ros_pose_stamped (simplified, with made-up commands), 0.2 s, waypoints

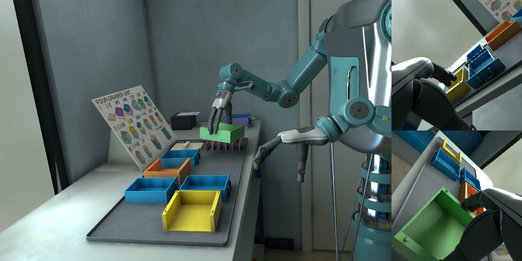R 506 -151 908, 6 2 -100, 51 86 5, 96, tips 16 -16 121, 21 112 121, 4 110 124. L 388 243 883, 42 0 -91, -91 0 -42, 96, tips 15 12 123, 21 -106 124, 4 -106 125. Base. Camera 550 993 1184, 5 -97 -23, -100 -2 -9
right_pose: {position: {x: 0.5057, y: -0.1510, z: 0.9082}, orientation: {x: 0.267, y: 0.963, z: 0.017, w: 0.029}}
right_gripper: {position: 0.0960}
right_thumb: {thumb_x: 0.0163, thumb_y: -0.0157, thumb_z: 0.1215}
right_index: {index_x: 0.0212, index_y: 0.1122, index_z: 0.1210}
right_middle: {middle_x: 0.0040, middle_y: 0.1104, middle_z: 0.1240}
left_pose: {position: {x: 0.3880, y: 0.2430, z: 0.8828}, orientation: {x: -0.691, y: 0.690, z: -0.152, w: 0.153}}
left_gripper: {position: 0.0960}
left_thumb: {thumb_x: 0.0152, thumb_y: 0.0120, thumb_z: 0.1231}
left_index: {index_x: 0.0212, index_y: -0.1057, index_z: 0.1242}
left_middle: {middle_x: 0.0041, middle_y: -0.1062, middle_z: 0.1253}
base: {forward: 0.0000, left: 0.0000, turn_left: 0.000}

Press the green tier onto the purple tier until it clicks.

right_pose: {position: {x: 0.4914, y: -0.1975, z: 0.9145}, orientation: {x: 0.379, y: 0.923, z: 0.025, w: 0.066}}
right_thumb: {thumb_x: 0.0142, thumb_y: 0.0214, thumb_z: 0.1245}
right_index: {index_x: 0.0201, index_y: 0.0789, index_z: 0.1274}
right_middle: {middle_x: 0.0048, middle_y: 0.0891, middle_z: 0.1259}
left_pose: {position: {x: 0.3879, y: 0.2431, z: 0.8827}, orientation: {x: -0.691, y: 0.690, z: -0.151, w: 0.154}}
base: {forward: 0.0000, left: 0.0001, turn_left: 0.000}
